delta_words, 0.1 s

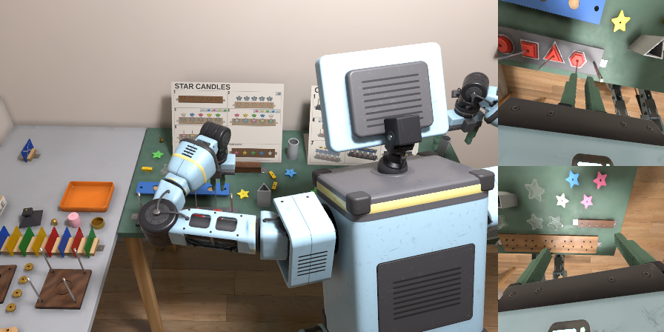R 668 910 1090, 0 100 -1, 97 0 24, 110. L -84 1009 981, 1 100 0, 100 -1 -4, 15. Base. Camera 1164, 1 68 73, 100 -1 0

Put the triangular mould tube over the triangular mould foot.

R right 0 L right 37 down 7 away 15 cw 7 B500500500
